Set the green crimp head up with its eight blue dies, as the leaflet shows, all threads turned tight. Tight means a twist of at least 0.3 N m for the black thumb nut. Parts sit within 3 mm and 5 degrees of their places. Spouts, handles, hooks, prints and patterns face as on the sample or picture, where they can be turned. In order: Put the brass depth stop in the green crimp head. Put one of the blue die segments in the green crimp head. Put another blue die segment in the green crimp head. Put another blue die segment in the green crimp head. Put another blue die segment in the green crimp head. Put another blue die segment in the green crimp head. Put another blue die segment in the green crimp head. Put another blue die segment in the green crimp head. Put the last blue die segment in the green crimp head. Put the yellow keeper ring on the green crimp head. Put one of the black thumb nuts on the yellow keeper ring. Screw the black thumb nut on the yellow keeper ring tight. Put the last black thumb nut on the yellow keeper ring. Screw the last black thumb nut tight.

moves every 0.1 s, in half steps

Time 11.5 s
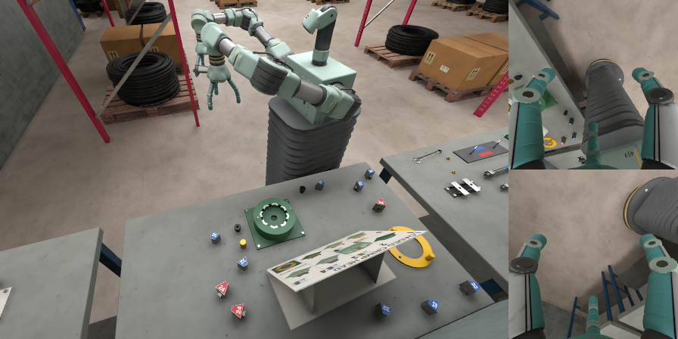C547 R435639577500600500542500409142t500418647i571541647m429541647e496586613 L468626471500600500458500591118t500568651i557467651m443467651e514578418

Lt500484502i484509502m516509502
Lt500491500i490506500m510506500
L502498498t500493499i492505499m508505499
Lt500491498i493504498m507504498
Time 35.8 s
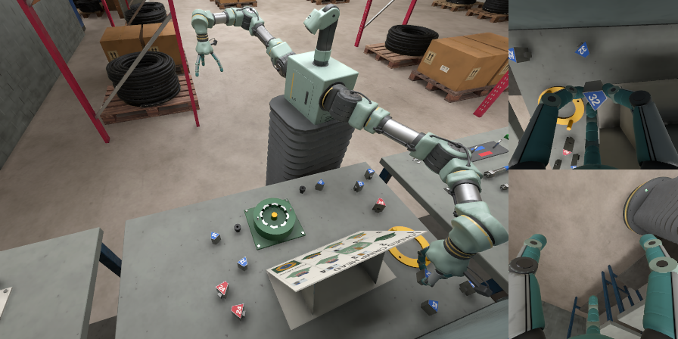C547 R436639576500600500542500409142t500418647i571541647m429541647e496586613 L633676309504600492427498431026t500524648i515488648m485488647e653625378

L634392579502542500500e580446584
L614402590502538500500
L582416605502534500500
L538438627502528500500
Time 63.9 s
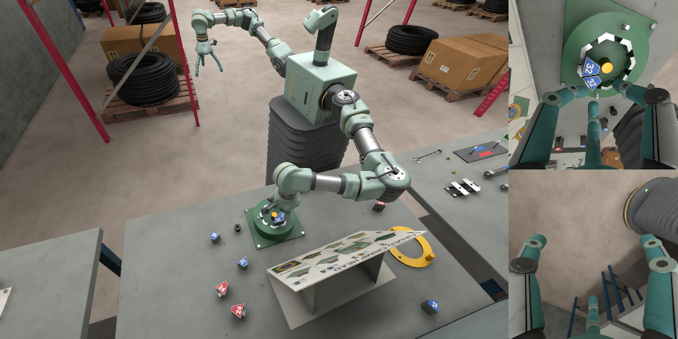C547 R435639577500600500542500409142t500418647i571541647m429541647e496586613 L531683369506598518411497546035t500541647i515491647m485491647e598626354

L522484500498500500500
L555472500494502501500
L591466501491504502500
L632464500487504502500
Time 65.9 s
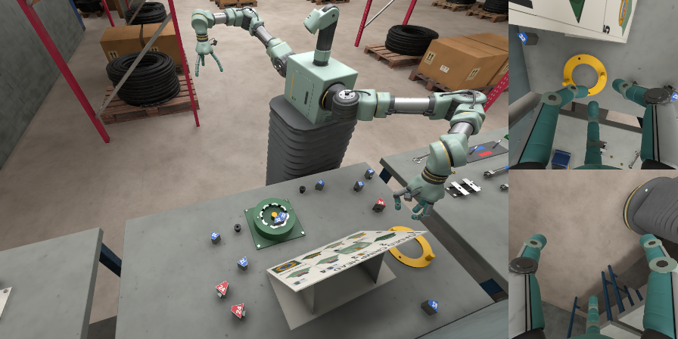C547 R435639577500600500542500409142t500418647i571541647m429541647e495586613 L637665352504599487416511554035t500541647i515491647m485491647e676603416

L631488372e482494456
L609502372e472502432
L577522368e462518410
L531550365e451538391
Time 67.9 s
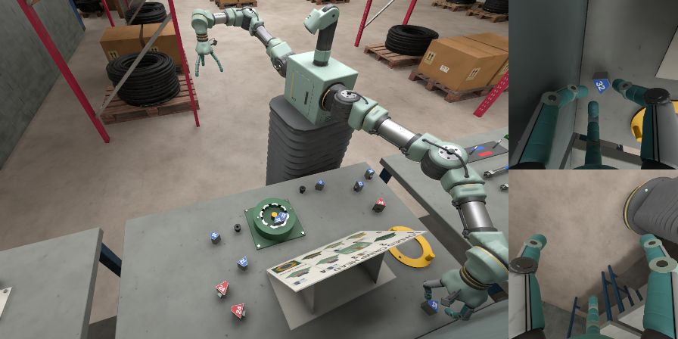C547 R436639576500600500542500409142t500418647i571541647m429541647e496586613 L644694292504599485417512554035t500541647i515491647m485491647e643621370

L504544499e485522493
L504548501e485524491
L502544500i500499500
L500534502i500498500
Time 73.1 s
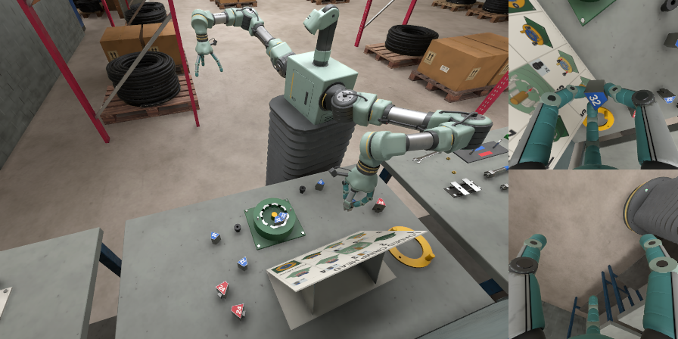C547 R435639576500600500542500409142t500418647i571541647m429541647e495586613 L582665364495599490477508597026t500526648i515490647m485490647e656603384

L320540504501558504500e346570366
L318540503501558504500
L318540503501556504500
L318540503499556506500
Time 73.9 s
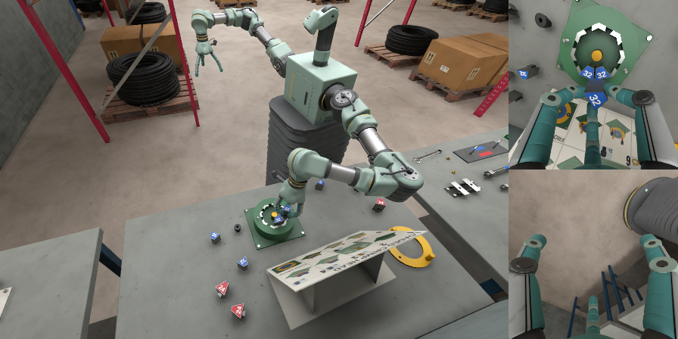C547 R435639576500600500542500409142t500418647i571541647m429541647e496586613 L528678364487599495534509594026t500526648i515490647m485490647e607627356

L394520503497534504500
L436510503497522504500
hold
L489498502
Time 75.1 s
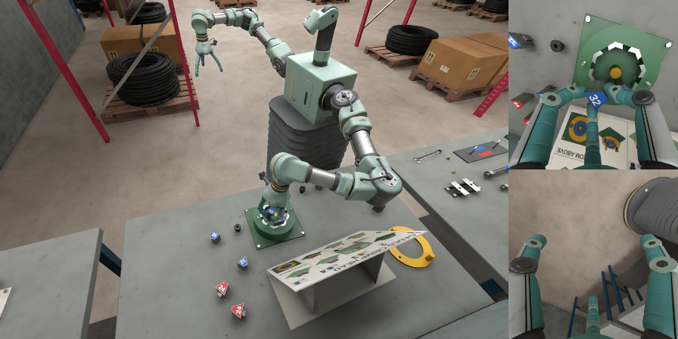C547 R435639577500600500542500409142t500418647i571541647m429541647e496586613 L517681364485599496545510589026t500526648i515490647m485490647e594632355

L500510498
L502512500
L502514500
L504514501
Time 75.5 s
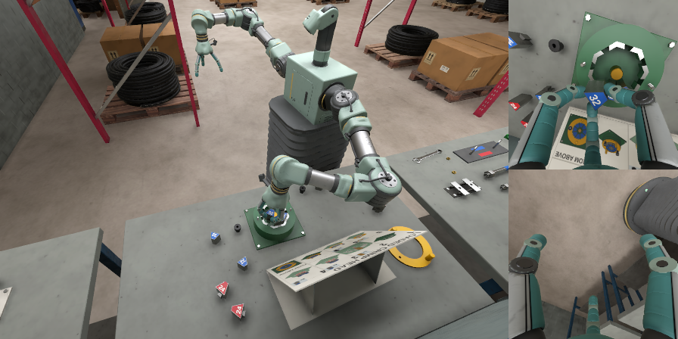C547 R435639576500600500542500409142t500418647i571541647m429541647e496586613 L516683364485599497545510589026t500526648i515490647m485490647e595633355

L504514501
L504512503
L504512503
L504512503
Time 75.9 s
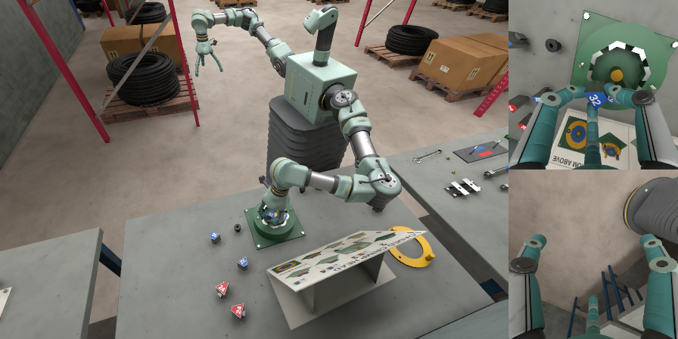C547 R435639577500600500542500409142t500418647i571541647m429541647e496586613 L517686364485599497545510589026t500526648i515490647m485490647e595633355

L502512502
L502512502
L502512500
L502512500
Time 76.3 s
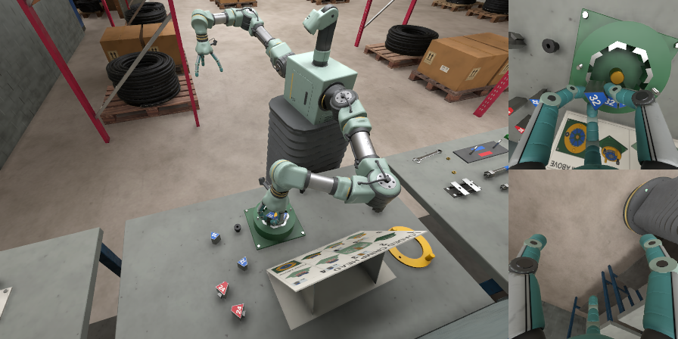C547 R435639577500600500542500409142t500418647i571541647m429541647e496586613 L517688364485599497545510589026t500526648i515490647m485490647e595634355

L502512500
L502514500
L502514500
L502514500
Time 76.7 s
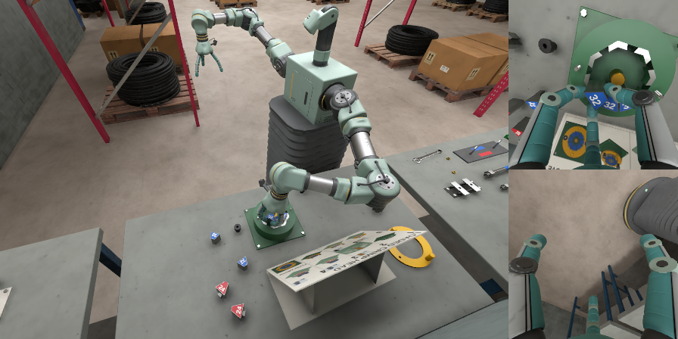C547 R435639577500600500542500409142t500418647i571541647m429541647e496586613 L517691364485599497545510589026t500526648i515490647m485490647e595635355

L502512500
L502512500
L502512500500500500500
L502514500
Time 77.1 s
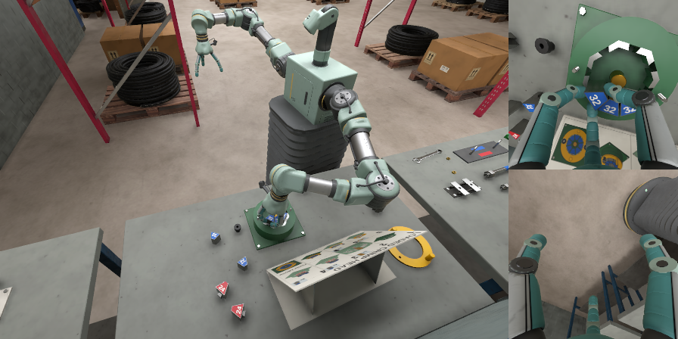C547 R435639577500600500542500409142t500418647i571541647m429541647e496586613 L517693364485599497545510589026t500526648i515490647m485490647e595636356

L502512500
L502510500
L502506500
hold
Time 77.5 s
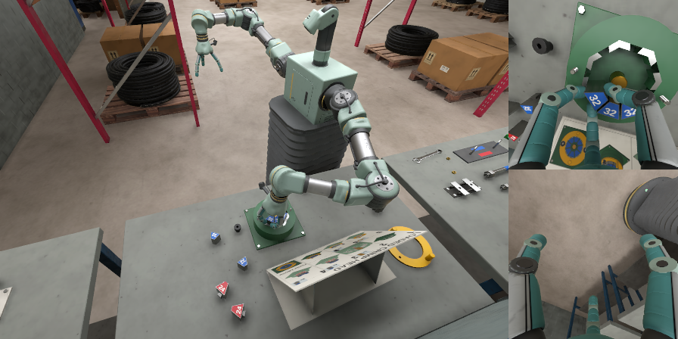C547 R435639577500600500542500409142t500418647i571541647m429541647e496586613 L517694364485599497545510589026t500526648i515490647m486490646e595637356

L502496500
hold
hold
hold
hold
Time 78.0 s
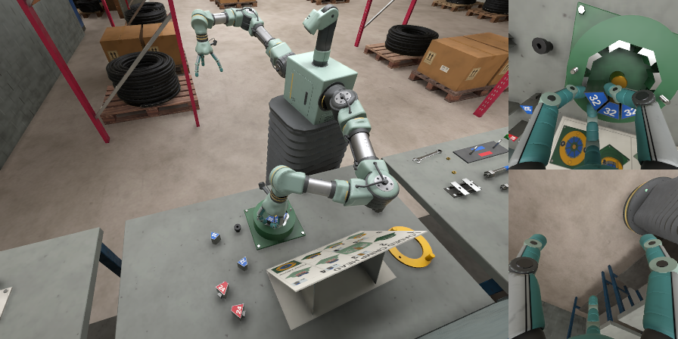C547 R435639576500600500542500409142t500418647i571541647m429541647e496586613 L517694364486599497545509589026t500526648i515490646m486490646e595637356

hold
L502498500t500496499i500501500m500501500
L502494500t500499500
L502478500501500496500t500501500i501500500m499500500
L502456500501498492500t500502500i502500500m498500500
L500416500505496485500t500502499i504499499m497499499
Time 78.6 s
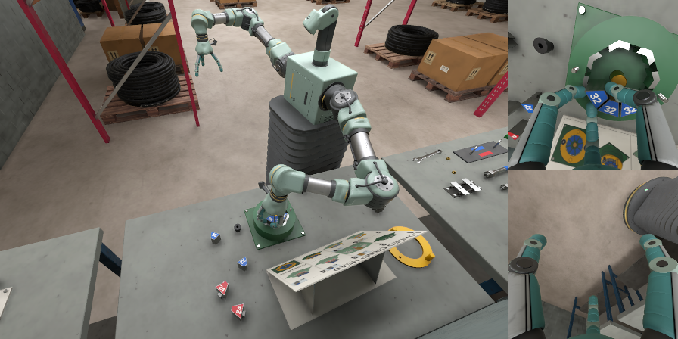C547 R435639577500600500542500409142t500418647i571541647m429541647e496586613 L517693364486599497545509589029t500529648i516489647m485488647e594636355

L500384502506494479500t500504499i507497500m493497500
L500380502506494479500t500507499i512494500m488494500
L500398502506496481500t500504499m489495500
L502434502t500501499i507497500m493497500
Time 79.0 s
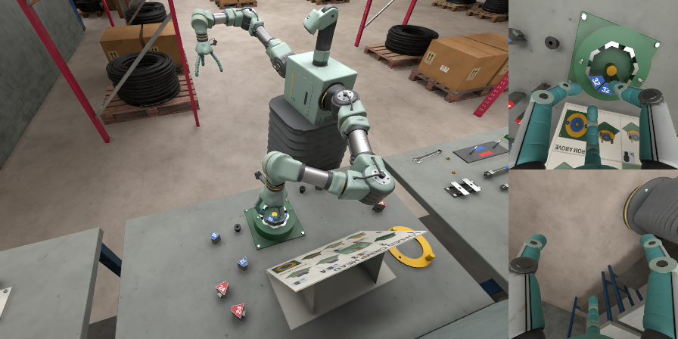C547 R435639577500600500542500409142t500418647i571541647m429541647e496586613 L517678364496600499543503590044t500534647i524485647m477485647e588629355

L502464500t500498500
hold
Lt500499500
hold
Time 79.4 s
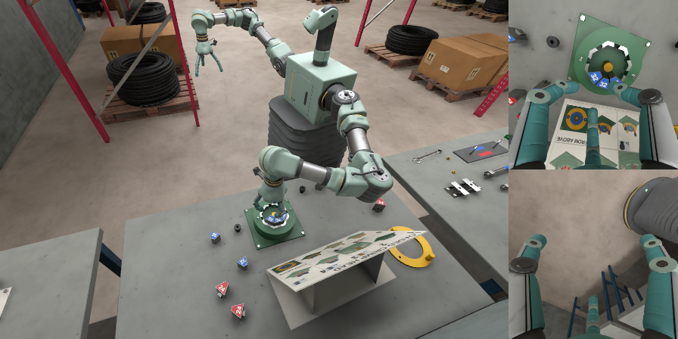C547 R435639577500600500542500409142t500418647i571541647m429541647e496586613 L517672364500600500543500590050t500533647i529483647m472483647e586626354

hold
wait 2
B501498504
B504496510
B507493519
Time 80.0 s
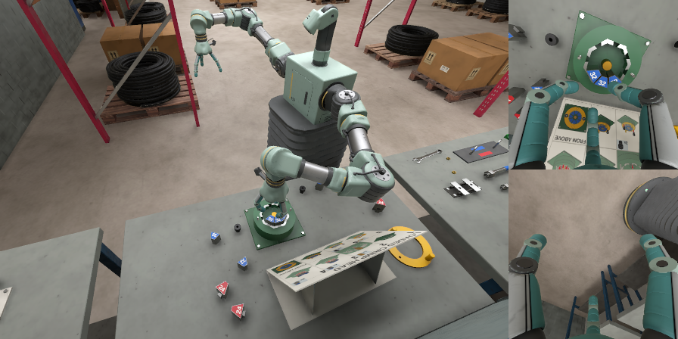C547 R433639575500600500544500410142t500418647i571541647m429541647e494586612 L518672363500600500541500591050t500533647i529483647m472483647e586626355

B510489526
L498498502 B513486534
B516483541
B519481548
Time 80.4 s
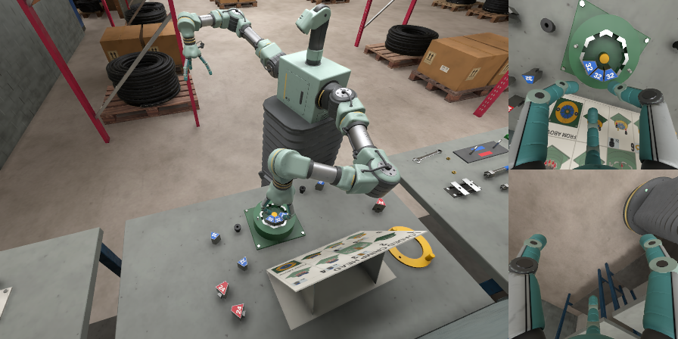C547 R419639563500600500552500415142t500418647i571541647m429541647e477586607 L524672361500600500532500595050t500533647i529483647m472483647e592627359

B521478555
B524476561
B526473567
B528472572
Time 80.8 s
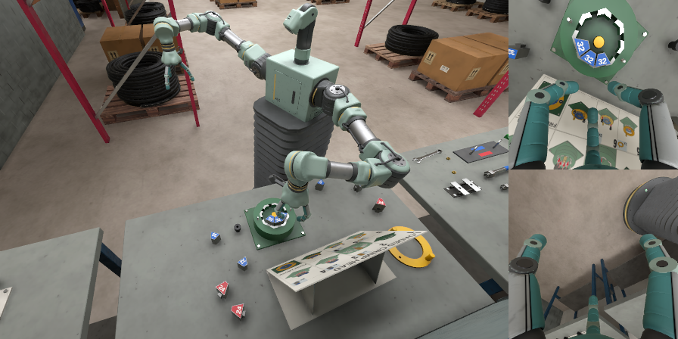C547 R400639542500600500564500423142t500418647i571541647m429541647e448586593 L534672359500600500517500598050t500533647i529483647m472483647e603626367

B530470577
B532469581
B534467584
B535466587
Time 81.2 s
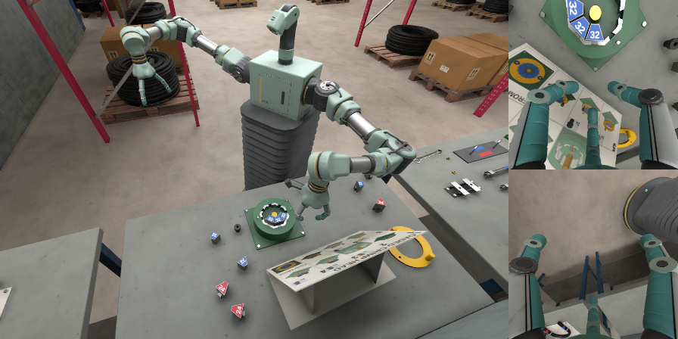C547 R375639502500600500582500442142t500418647i571541647m429541647e414586567 L551672358500600500492500600050t500533647i529483647m472483647e614626382

B535466589
B536466590
B536465591
B536465591
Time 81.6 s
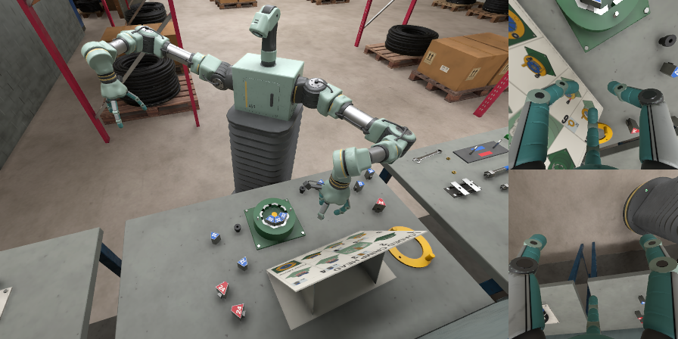C547 R361639457500600500593500465142t500418647i571541647m429541647e383586530 L568672362500600500467500594050t500533647i529483647m472483647e623626400

B536465590
B536466588
B534467586
B533468583
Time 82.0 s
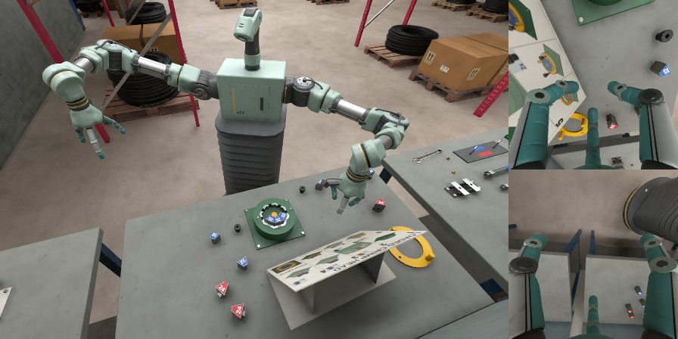C547 R359639411500600500599500488142t500418647i571541647m429541647e362586487 L583672369500600500445500584050t500533647i529483647m472483647e627626420

B531469580
B530470576
B527473571
B525474565
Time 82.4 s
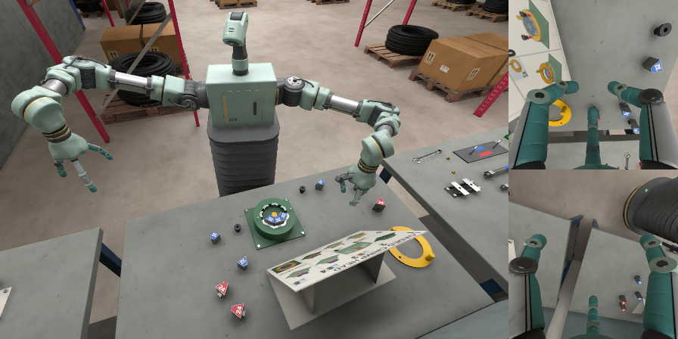C547 R365639377500600500600500507142t500418647i571541647m429541647e353586446 L593672377500600500431500572050t500533647i529483647m472483647e627626438

B523477559
B521479553
B518482546
B515484539
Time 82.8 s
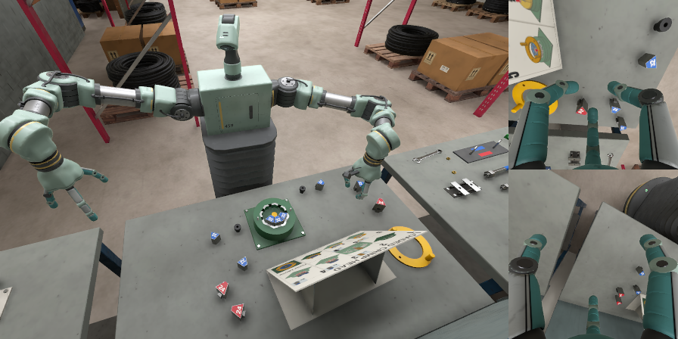C547 R375639350500600500598500522142t500418647i571541647m429541647e352586417 L600672385500600500420500561050t500533647i529483647m472483647e624626451

B512487532
B509490524
B506493516
B503497508
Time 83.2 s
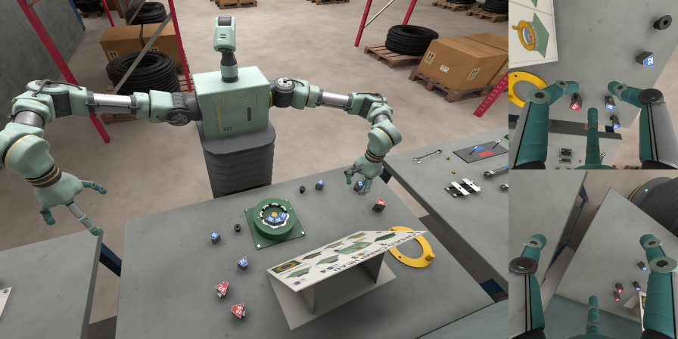C547 R381639337500600500596500529142t500418647i571541647m429541647e353586403 L603672389500600500416500554050t500533647i529483647m472483647e622626456

hold
hold
hold
hold
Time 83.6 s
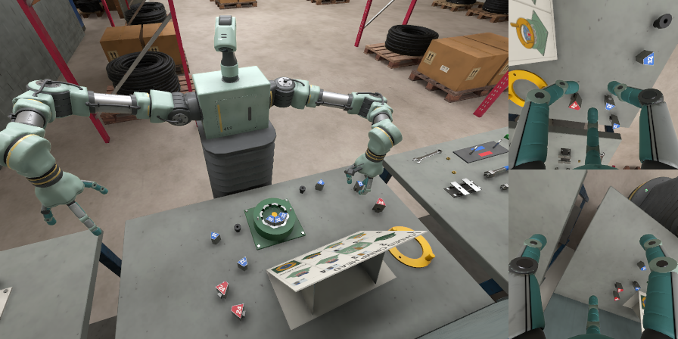C547 R382639337500600500596500530142t500418647i571541647m429541647e354586402 L603672390500600500416500554050t500533647i529483647m472483647e622626457

hold
L495500505500490500500
L492502511500476500500
L484504523500452500500
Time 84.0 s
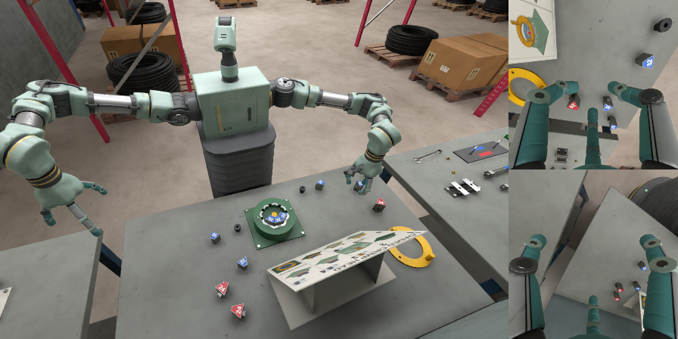C547 R382639337500600500596500530142t500418647i571541647m429541647e354586402 L603673390500600500413500549050t500533647i529483647m472483647e622627457

L478508533500430500500
L471510537500412500500
L466514541500402500500
L464514542500396500500
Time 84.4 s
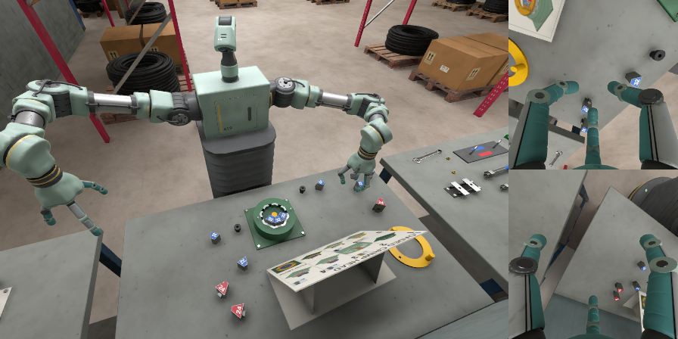C547 R382639337500600500596500530142t500418647i571541647m429541647e354586402 L598674395500600499400500508050t500533647i529483647m472483647e622629460

L463516544502392500500
L465518544502392500500
L465522544502390500500e497536518
L466524543500392500500
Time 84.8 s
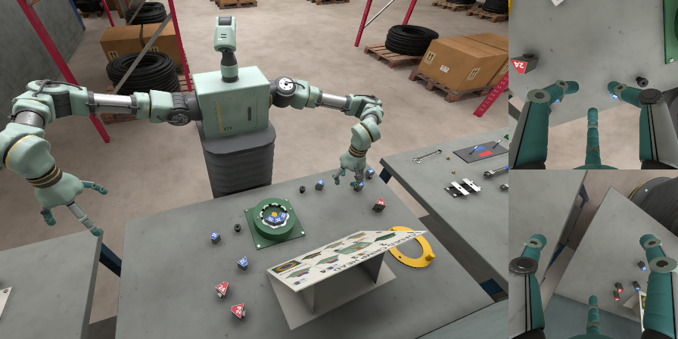C547 R382639337500600500596500530142t500418647i571541647m429541647e354586402 L593678401500600500411500454050t500533647i529483647m472483647e622633464

L466524543500390498500
L466524543500390498500
L466524541500390500500
L466526541500392500500
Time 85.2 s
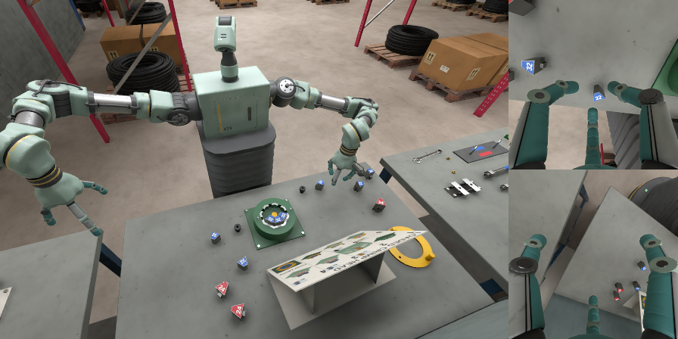C547 R382639337500600500596500530142t500418647i571541647m429541647e354586402 L588681407500600500449500414050t500533647i529483647m472483647e622638467

L466526541500392500500
L468528541502392500500
L468530541500390500500e493530517
L468532539500390500500e495522517
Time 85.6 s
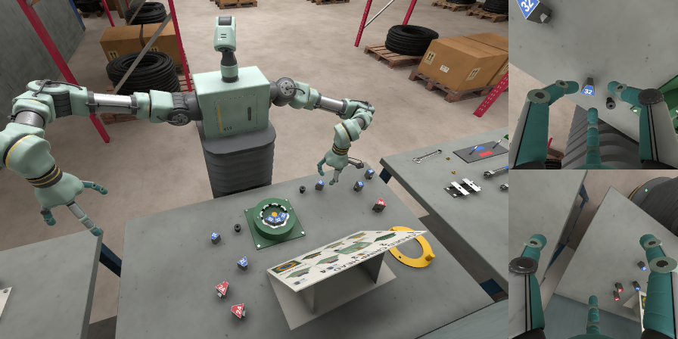C547 R382639337500600500596500530142t500418647i571541647m429541647e354586402 L584685412500600500495500400050t500533647i529483647m472483647e621643470

L468532539500390500500
L471530537500394500500
L473528536500400500500e493520515
L477524528500418500500e494516511
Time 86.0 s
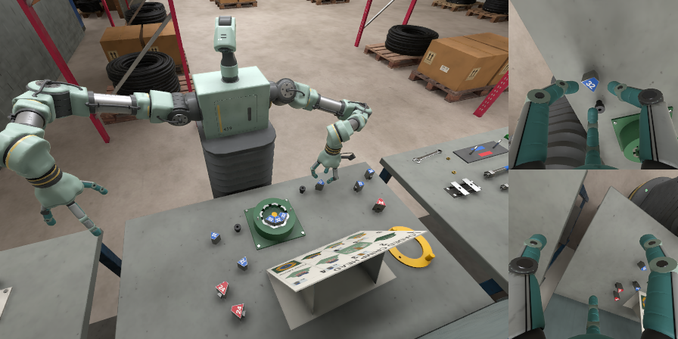C547 R382639337500600500596500530142t500418647i571541647m429541647e354586402 L579691418500600500553500416050t500533647i529483647m472483647e620647473

L482518521500438500500
L489510514500462500500
hold
hold
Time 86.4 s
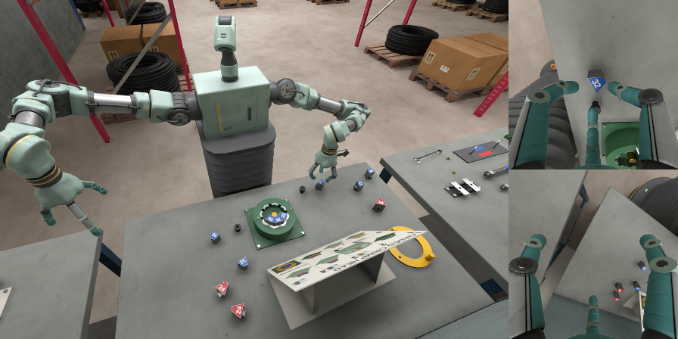C547 R382639337500600500596500530142t500418647i571541647m429541647e354586402 L577693420500600500570499428050t500533647i529483647m472483647e620648474

hold
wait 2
Lt500508500i489507501m511507501
hold
Li488507500m512508500
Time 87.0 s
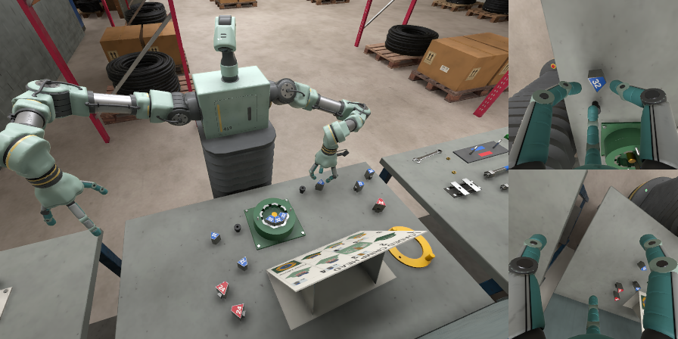C547 R382639337500600500596500530142t500418647i571541647m429541647e354586402 L577693420500600500571500429044t500539647i523487648m478487648e620648474

hold
Li496502499
hold
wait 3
L499508504
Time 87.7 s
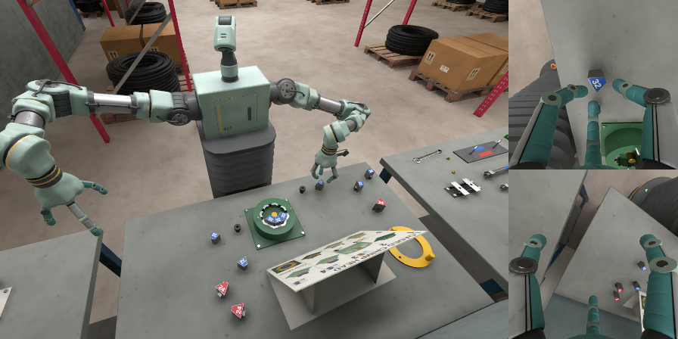C547 R382639337500600500596500530142t500418647i571541647m429541647e354586402 L577693420500600500571500429035t500541647i516491647m485492647e620648474

L497518506
L497534506
L497546506
L499550504
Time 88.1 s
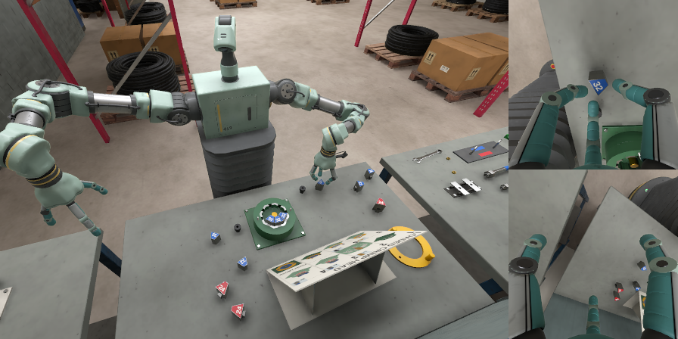C547 R382639337500600500596500530142t500418647i571541647m429541647e354586402 L577697420500600500570500429035t500541647i516491647m485492647e619650475

L502548502
L502536500500500500500
L502524500
hold
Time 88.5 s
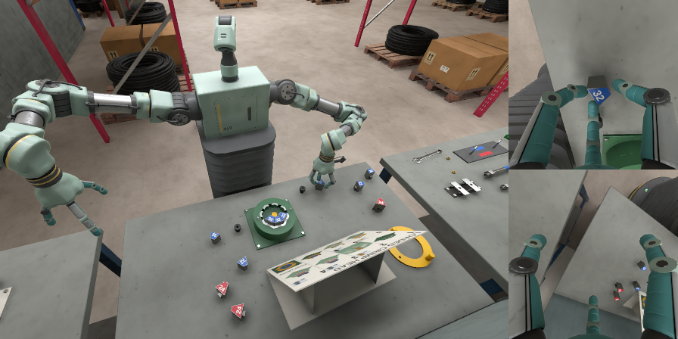C547 R382639337500600500596500530142t500418647i571541647m429541647e354586402 L577703420500600500571500429035t500541647i516491647m485492647e618653477

L502506502
hold
hold
hold
hold
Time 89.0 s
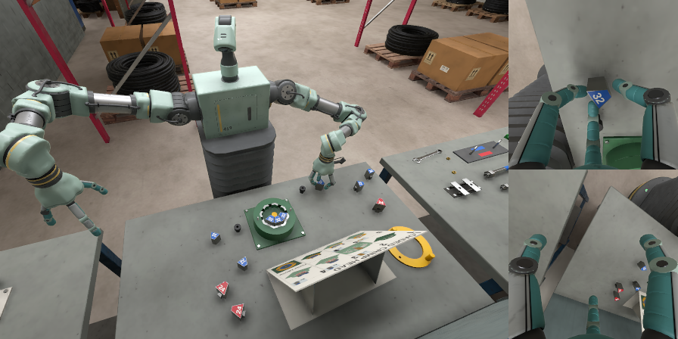C547 R382639337500600500596500530142t500418647i571541647m429541647e354586402 L577704420500600500570500429035t500541647i516491647m485492647e618653477

hold
Lt500480500
hold
hold
Lt500485498
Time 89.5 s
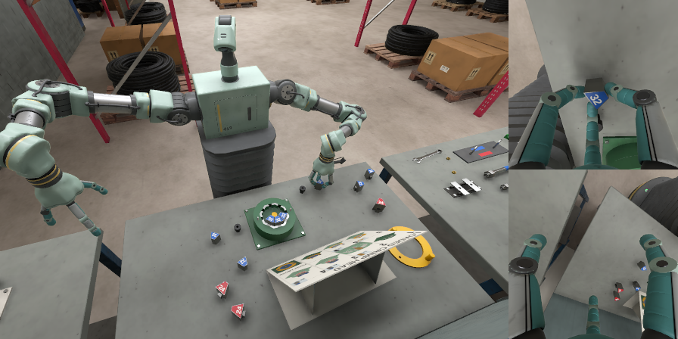C547 R382639337500600500596500530142t500418647i571541647m429541647e354586402 L577704420500600500570500429028t500528648i515489647m485490647e618653477

L500498502t500481495i499504499m500504498
Lt500476492i498508498m499507497
Lt500475489i498512497m499511496
Lt500475487i498518495m500516495
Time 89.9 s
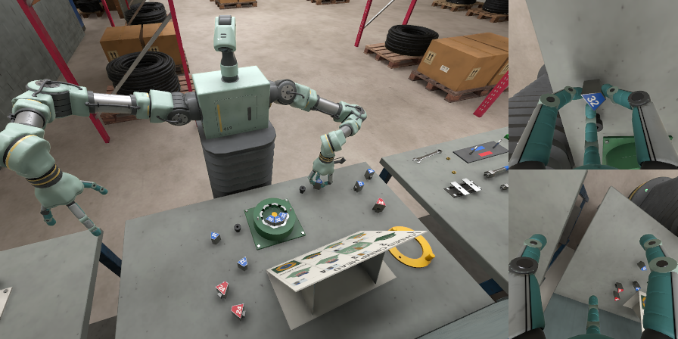C547 R382639337500600500596500530142t500418647i571541647m429541647e354586402 L577704420500600500570500429027t500522648i515485647m484486647e618653477

Lt500475485i497521494m502520495
hold
hold
hold
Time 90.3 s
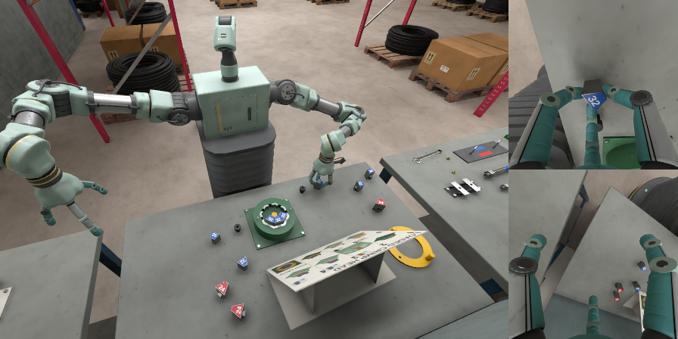C547 R382639337500600500596500530142t500418647i571541647m429541647e354586402 L577704420500600500570500429026t500524647i514487647m484488647e618653477

L500488502
L498478502
L487462492500494500500
L473446481500488500500
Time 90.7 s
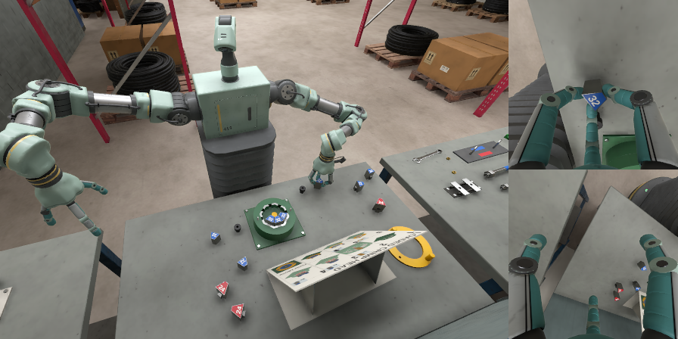C547 R382639337500600500596500530142t500418647i571541647m429541647e354586402 L577703420500600500571500429026t500524647i515487647m484488647e618652476

L446432460500474500500e496496398
L421424441500462500500e488488353
L397422420502450500500e475476312
L380422409502442500500e459464293
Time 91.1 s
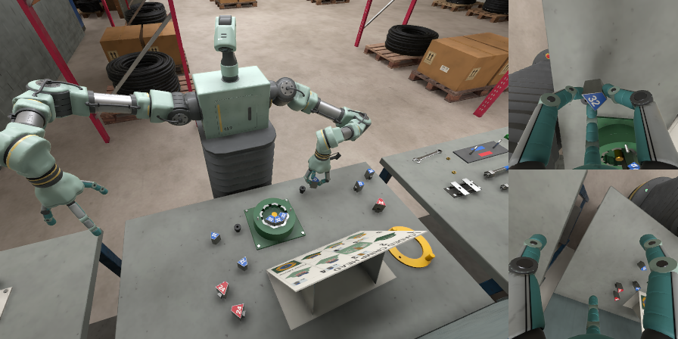C547 R382639337500600500596500530142t500418647i571541647m429541647e354586402 L567693413500600500581500442026t500524647i515487647m484488647e617652459

L370426399502438498500e440450284
L365430396500436498500e424442293
L361440393500434498500e409434306
L359452393500432498500e396432324
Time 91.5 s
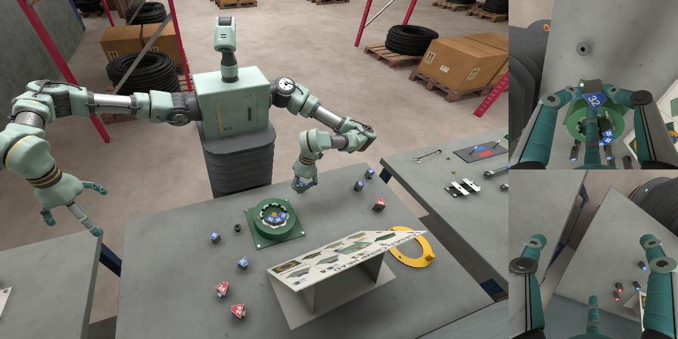C547 R382639337500600500596500530142t500418647i571541647m429541647e354586402 L547683397500600501595501470026t500524647i515487647m484488647e607644427

L357468392500432498500e386440343
L357482392500432500500e375452361
L366492398498438500500e375468384
L379498409498444500500
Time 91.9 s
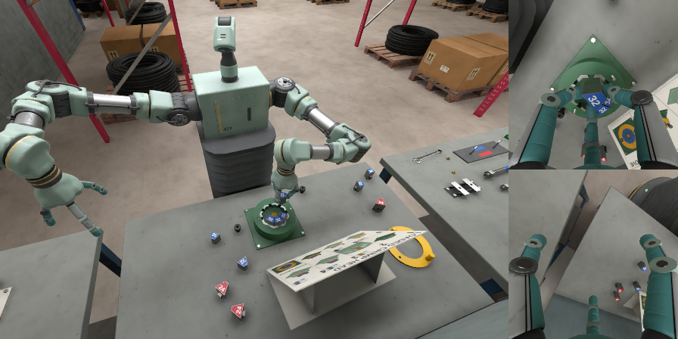C547 R382639337500600500596500530142t500418647i571541647m429541647e354586402 L528680382500600502600500500026t500524647i515487647m484488647e589636405

L405500430498456500500
L432502451498468500500
L460500472498480502500
hold
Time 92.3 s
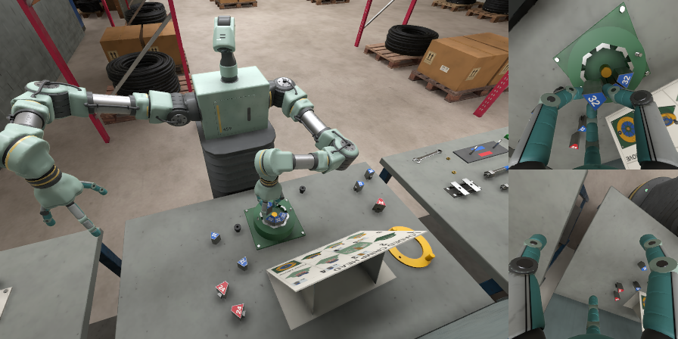C547 R382639337500600500596500530142t500418647i571541647m429541647e354586402 L513680371500600502597499524026t500524647i515487647m484488647e577636396

hold
hold
L500496502500500500500
hold
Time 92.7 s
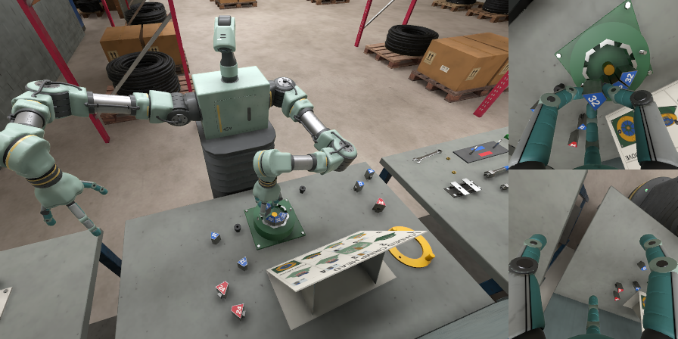C547 R382639337500600500596500530142t500418647i571541647m429541647e354586402 L512680370499600501597500526026t500524647i515487647m484488647e576637395

hold
L502496502
L502500502
L502502502
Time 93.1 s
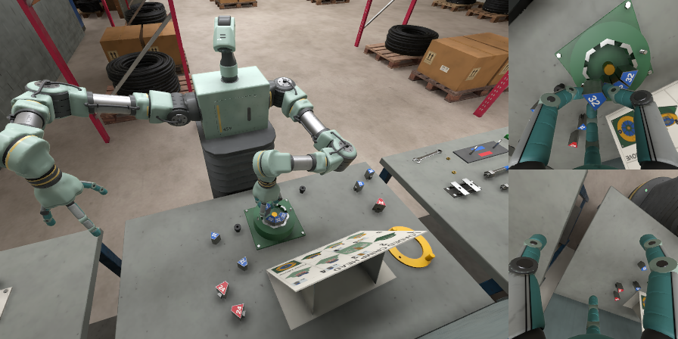C547 R382639337500600500596500530142t500418647i571541647m429541647e354586402 L512681370500600501597500526026t500524647i515487647m484488647e576637395

L500506502500500502500
L500510502
L500512502
L502512502
